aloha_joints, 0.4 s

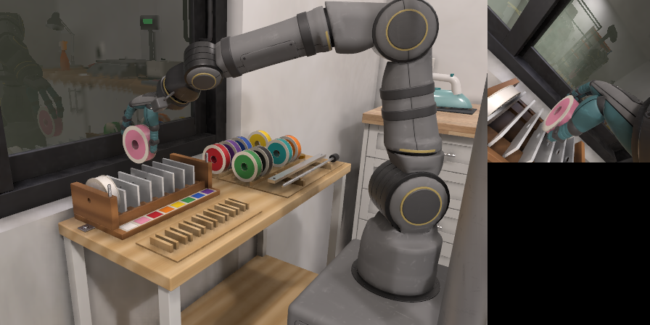R joints -37 2 -12 106 -46 28 58, 534 163 128, 30 -1 -95, 95 0 30, 70, tips 12 -1 105, 18 81 106, 4 81 105. Torso joints 424. Base. Camera -76 667 322, 55 -78 -30, -81 -58 2
[-0.652, 0.039, -0.213, 1.842, -0.806, 0.497, 1.009, 0.86, 0.012, -0.001, 0.105, 0.018, 0.081, 0.106, 0.004, 0.081, 0.105, 0.424, 0.000, 0.000, 0.000]

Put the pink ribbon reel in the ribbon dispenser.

[-0.754, 0.154, -0.158, 1.790, -1.071, 0.554, 1.371, 0.68, 0.012, 0.013, 0.106, 0.017, 0.075, 0.108, 0.003, 0.074, 0.105, 0.424, 0.000, 0.000, 0.000]
